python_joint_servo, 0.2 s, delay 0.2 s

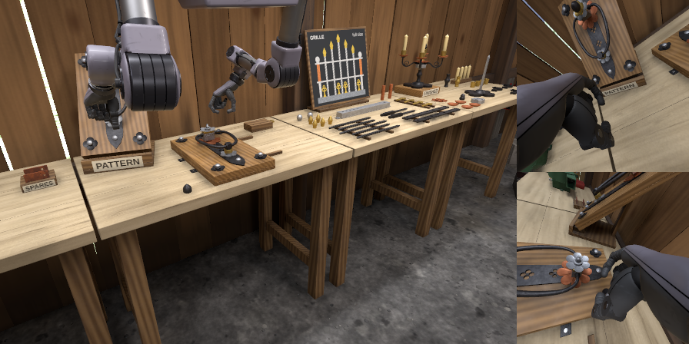R joints 10 0 90 36 -89 -50, 449 -152 954, -21 11 -97, 53 85 -1, 17, tips 16 25 109, 23 69 110, 5 44 74, -11 40 66, -27 38 59. L joints -44 8 140 -2 -59 14, 245 299 1033, 0 0 -100, -99 -10 0, 18, tips 16 -23 109, 23 -69 110, 5 -43 74, -11 -40 66, -27 -38 59. Torso joints 663. Base. Camera -775 417 1323, 78 -46 -43, -52 -85 -3
right.servo_j([0.176, -0.008, 1.577, 0.635, -1.559, -0.872])
right.gripper.move(0.017)
right.move_thumb(0.016, 0.025, 0.109)
right.move_index(0.023, 0.069, 0.110)
right.move_middle(0.005, 0.044, 0.074)
right.move_ring(-0.011, 0.040, 0.066)
right.move_little(-0.027, 0.038, 0.059)
left.servo_j([-0.769, 0.145, 2.438, -0.043, -1.034, 0.249])
left.gripper.move(0.018)
left.move_thumb(0.016, -0.023, 0.109)
left.move_index(0.023, -0.069, 0.110)
left.move_middle(0.005, -0.043, 0.074)
left.move_ring(-0.011, -0.040, 0.066)
left.move_little(-0.027, -0.038, 0.059)
torso.move(0.663)
base.move(0.000, 0.000, 0.000)

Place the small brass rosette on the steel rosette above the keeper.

right.servo_j([0.177, -0.007, 1.576, 0.637, -1.559, -0.872])
right.move_ring(-0.012, 0.040, 0.065)
left.servo_j([-0.768, 0.142, 2.438, -0.045, -1.035, 0.246])
left.move_middle(0.005, -0.044, 0.074)
left.move_ring(-0.012, -0.040, 0.066)
base.move(0.038, -0.107, 0.001)
